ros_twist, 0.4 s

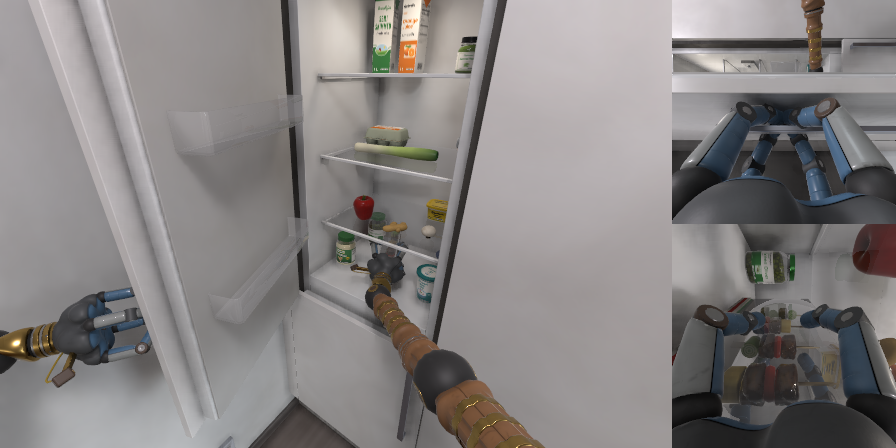R 1149 -266 155, 95 -33 0, -23 -67 70, 76, tips 0 -49 178, 46 -2 178, -1 47 177, -47 0 177. L 643 323 339, 34 -94 0, -66 -24 -71, 1, tips 0 9 170, 7 -2 171, -1 -12 175, -11 -1 175. Base. Head -3 26. Camera 134 -3 784, 90 -5 -44, -5 -100 0

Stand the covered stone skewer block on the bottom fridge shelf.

right_twist: {linear: {x: 0.002, y: 0.002, z: 0.010}, angular: {x: 0.02, y: -0.01, z: 0.01}}
right_gripper: {position: 0.061}
right_thumb: {thumb_x: 0.000, thumb_y: 0.000, thumb_z: 0.000}
right_index: {index_x: -0.002, index_y: 0.000, index_z: -0.003}
right_middle: {middle_x: 0.000, middle_y: 0.000, middle_z: 0.000}
right_ring: {ring_x: 0.000, ring_y: 0.000, ring_z: 0.000}
left_twist: {linear: {x: 0.001, y: -0.001, z: 0.000}, angular: {x: 0.00, y: 0.00, z: 0.00}}
left_gripper: {position: 0.000}
left_thumb: {thumb_x: 0.000, thumb_y: 0.000, thumb_z: 0.000}
left_index: {index_x: 0.000, index_y: 0.000, index_z: 0.000}
left_middle: {middle_x: 0.000, middle_y: 0.000, middle_z: 0.000}
left_ring: {ring_x: 0.000, ring_y: 0.000, ring_z: 0.000}
cmd_vel: {linear: {x: 0.000, y: 0.000}, angular: {z: 0.000}}
head: {pan: 0.00, tilt: 0.00}
